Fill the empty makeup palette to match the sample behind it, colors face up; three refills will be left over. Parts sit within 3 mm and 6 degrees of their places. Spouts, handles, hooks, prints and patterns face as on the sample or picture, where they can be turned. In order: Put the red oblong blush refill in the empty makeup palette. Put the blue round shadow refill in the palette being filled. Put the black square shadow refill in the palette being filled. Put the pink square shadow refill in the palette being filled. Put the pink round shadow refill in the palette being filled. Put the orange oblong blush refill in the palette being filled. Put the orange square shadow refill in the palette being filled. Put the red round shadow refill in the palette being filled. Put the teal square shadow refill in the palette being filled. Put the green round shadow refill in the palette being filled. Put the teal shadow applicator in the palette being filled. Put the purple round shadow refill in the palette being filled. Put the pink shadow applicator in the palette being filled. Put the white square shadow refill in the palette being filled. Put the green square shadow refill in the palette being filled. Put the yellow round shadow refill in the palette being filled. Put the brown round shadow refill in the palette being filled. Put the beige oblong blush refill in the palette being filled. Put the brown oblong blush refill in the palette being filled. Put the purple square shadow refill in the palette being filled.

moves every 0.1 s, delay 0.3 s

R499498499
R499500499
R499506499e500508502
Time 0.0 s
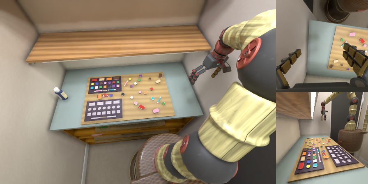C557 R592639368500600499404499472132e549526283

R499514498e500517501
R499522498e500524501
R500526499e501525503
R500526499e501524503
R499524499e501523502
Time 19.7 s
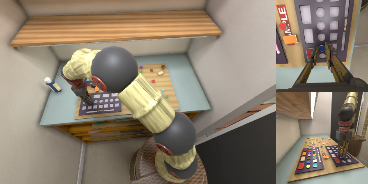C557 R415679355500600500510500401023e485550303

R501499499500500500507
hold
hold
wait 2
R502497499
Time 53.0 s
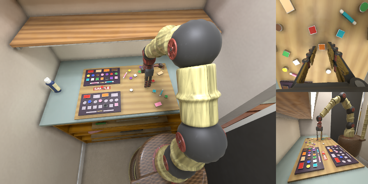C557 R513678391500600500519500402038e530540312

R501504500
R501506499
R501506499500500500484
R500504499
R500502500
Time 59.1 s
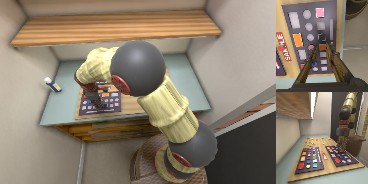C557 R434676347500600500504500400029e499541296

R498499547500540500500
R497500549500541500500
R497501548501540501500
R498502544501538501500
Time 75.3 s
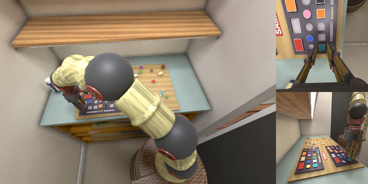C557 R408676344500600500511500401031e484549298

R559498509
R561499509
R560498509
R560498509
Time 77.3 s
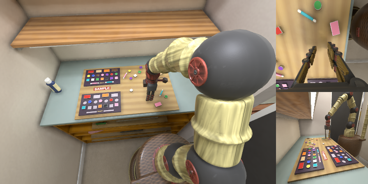C557 R516675361498600499511500401038e534532289

R539504506
R527504504
R515503503
hold
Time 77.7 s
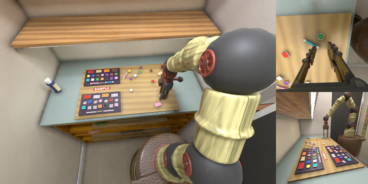C557 R541677365499600500511500401038e540533291

R501499500
R500498499
hold
R500499499
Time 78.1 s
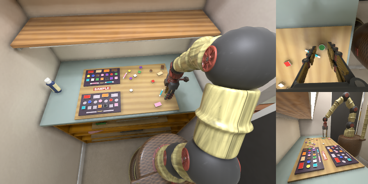C557 R548679366499600500511500401038e542534294

R499501499
R499504499
R499506499
R500506499500500500484
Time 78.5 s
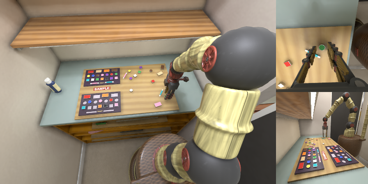C557 R548679366500600500511500401038e542534294

R500504499
R500502499
hold
hold
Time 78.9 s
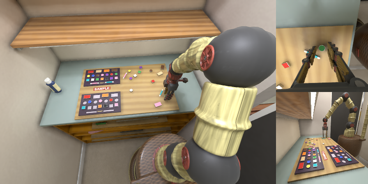C557 R548681366500600500511500401038e542535296

R501499500500500500481
hold
hold
R500499499
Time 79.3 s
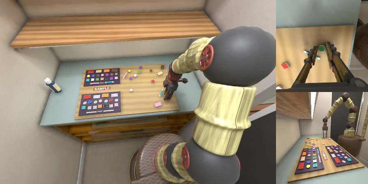C557 R548682366500600500511500401030e542535296

R500498499500500500493
R500492499500500500504
R499486499
R494482498
R487482497
R475483497
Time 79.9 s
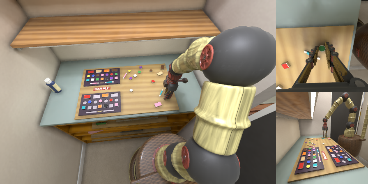C557 R548682366500600500511500401023e542535296

R463486497
R453491496
R447495496
R445497495
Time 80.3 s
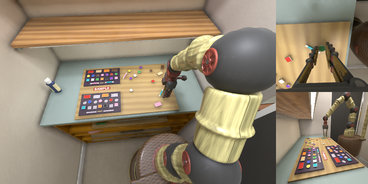C557 R543675366500600500511500401023e540533291

R444499495
R444499495
R444499495
R445499494
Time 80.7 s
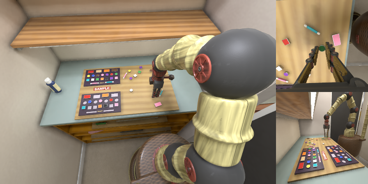C557 R523673364502600500511500401023e535532289

R445499494
R445500495
R444501495
R444503496
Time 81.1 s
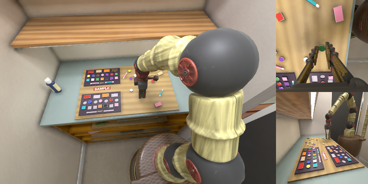C557 R501673363502600500511500401023e529533291

R446504496500500502500
R452505496
R460505496
R471504497
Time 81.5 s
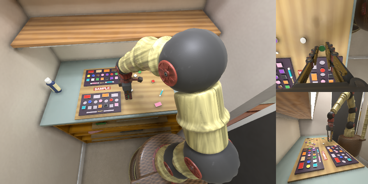C557 R479674361502600500511500401023e520535294

R482504498
R492501499
hold
hold
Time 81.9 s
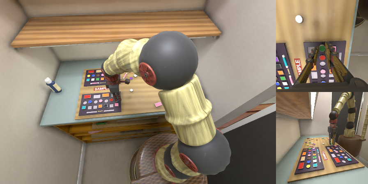C557 R462676359501600500511500401023e512538298

hold
hold
R502502499
R503505499
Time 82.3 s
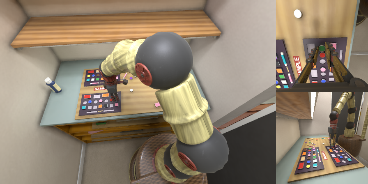C557 R460677359500600500511500401023e511538298

R503507499
R501506500
R501505500500501500500
R501504500
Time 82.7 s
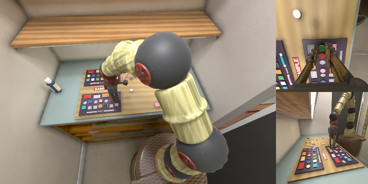C557 R460678359500600500511500401023e510539299

hold
R501500499
hold
hold
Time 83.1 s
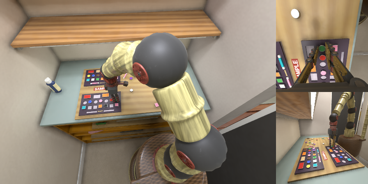C557 R460681359500600500510500400023e509540300

R501498500
hold
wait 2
R501498499500500500510
R501499499500500500506
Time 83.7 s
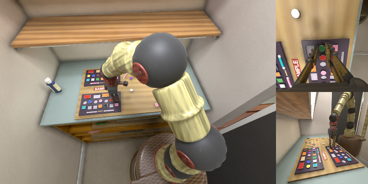C557 R460681360500600500510500400023e509540300

R501499499
hold
hold
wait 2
R501494499
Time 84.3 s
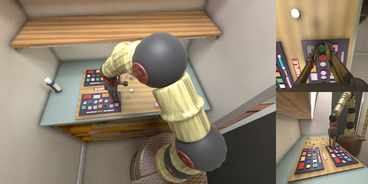C557 R460681360501600500510500400024e509540300

R502488499
R506483500500497501500
R512481501500494501493
R523485504500490500500
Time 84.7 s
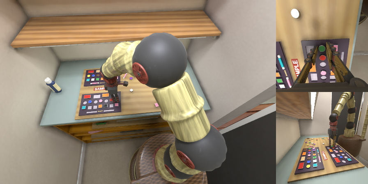C557 R460681359501600500510500400029e509540300

R535491506500486500500
R547496508500483500500
R555497510500481499500
R559498510501480499500
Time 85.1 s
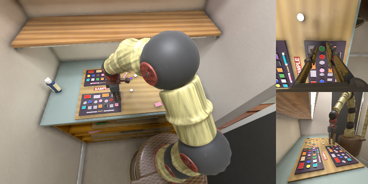C557 R464674360500600500517500402029e514537297

R560499511501480499500
R560500511501480499500
R559501511500480499500
R559502510500480498500
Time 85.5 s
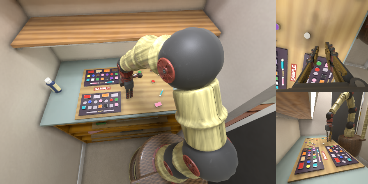C557 R481674363499600499538500408022e522535295

R560503510501479498500
R560504510501479498500
R560504510500480499500
R555505510500481499500
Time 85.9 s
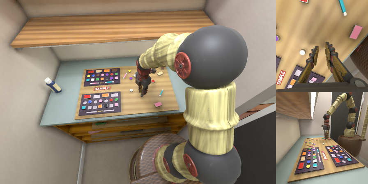C557 R507674369499600499565500424022e530534295

R548505509501483499500
R536505506501486498500
R524504504501490498500
R512502502500494498500
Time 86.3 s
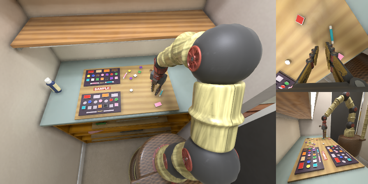C557 R530676373499600499584501445022e537535298

hold
hold
R500499499
hold
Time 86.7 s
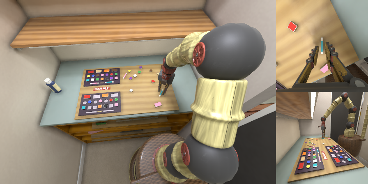C557 R540679375500600500591500459022e540536300

R501500499
R500503499500503500500
R500506499501504500500
R500507500
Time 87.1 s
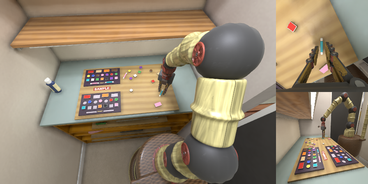C557 R541679375500600500591499459022e540536300

R500506499500501501486
R500504499
R500503499500500500500
hold
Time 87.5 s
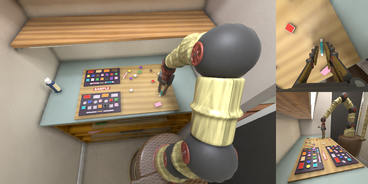C557 R541681375501600500590500456022e540537301

hold
hold
R501498499500500500494
hold
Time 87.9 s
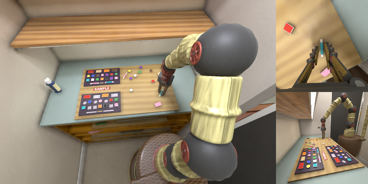C557 R540683375500600500590500455017e540538303

hold
R500498499500500500497
R500497499500500500497
R500491499500500500497
R499485499500501500497
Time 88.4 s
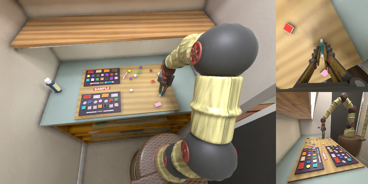C557 R541683375500600500590500455009e540537303

R494481497500503500497
R486482493500506501497
R474484489500509501497
R464487486500512501497
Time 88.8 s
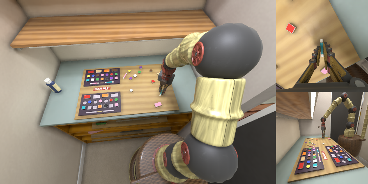C557 R540679375500600500589500455009e540536301

R455491482500514501497
R451494480500515502497
R449497478499515502497
R448498479499515502497
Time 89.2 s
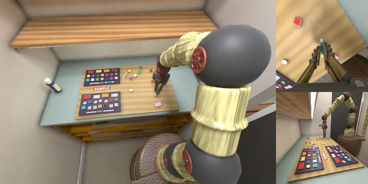C557 R529674371500600500582500443009e537534295

R448499479499515502497
R449499479499515503497
R449499478499515503497
R449499479499516503500
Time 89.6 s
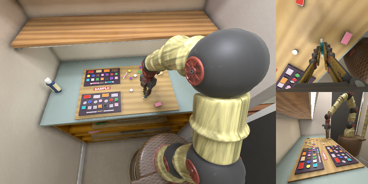C557 R509673363499600500568501427009e532532289

R449499479499516503497
R449499480499515503497
R449500479498515502497
R449502479498515502497
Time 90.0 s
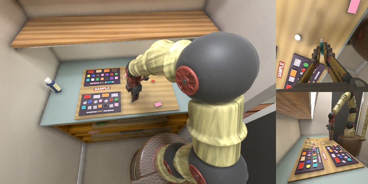C557 R488673355497600500551502414009e527532287

R449504479498516502497
R451504480499515503500
R456505482499514503497
R464505485499512502500
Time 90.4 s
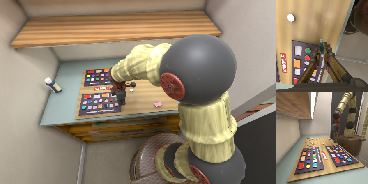C557 R468674347496600500532501405009e521533287

R476505489499509502500
R485503494499506502500
R495501497
hold
